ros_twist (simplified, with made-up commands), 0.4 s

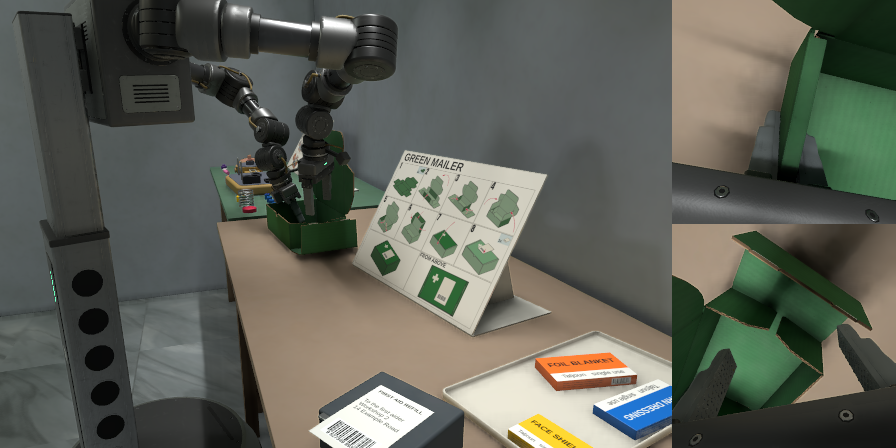R 427 -190 912, 12 14 -98, -84 -51 -18, 90. L 520 75 803, 38 -9 -92, -21 -98 0, 9. Base. Camera -248 -1273 1200, 54 80 -26, 83 -56 -2

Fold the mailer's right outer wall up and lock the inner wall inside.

right_twist: {linear: {x: -0.018, y: -0.030, z: 0.000}, angular: {x: 0.08, y: -0.16, z: 0.69}}
right_gripper: {position: 0.098}
left_twist: {linear: {x: 0.000, y: 0.000, z: 0.000}, angular: {x: 0.00, y: 0.00, z: 0.00}}
left_gripper: {position: 0.009}
cmd_vel: {linear: {x: 0.000, y: 0.000}, angular: {z: 0.000}}
